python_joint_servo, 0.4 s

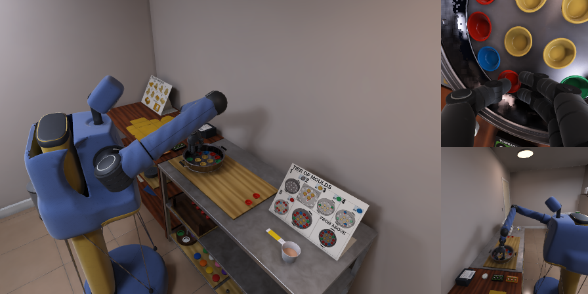R joints 113 -6 -114 102 -58 3 -7, 654 277 49, 21 10 -97, -88 -42 -24, 10, tips 0 -17 176, 15 16 178, -15 15 178. Torso joints 584. Base. Camera 60 -1252 1093, 39 76 -52, 90 -44 2
arm.servo_j([1.976, -0.108, -1.992, 1.784, -1.006, 0.058, -0.126])
arm.gripper.move(0.010)
arm.move_thumb(0.000, -0.017, 0.176)
arm.move_index(0.015, 0.016, 0.178)
arm.move_middle(-0.015, 0.015, 0.178)
torso.move(0.584)
base.move(0.000, 0.000, 0.000)

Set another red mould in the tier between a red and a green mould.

arm.servo_j([2.050, -0.084, -1.941, 1.797, -1.035, 0.134, -0.124])
arm.gripper.move(0.011)
arm.move_middle(-0.015, 0.016, 0.178)
torso.move(0.583)
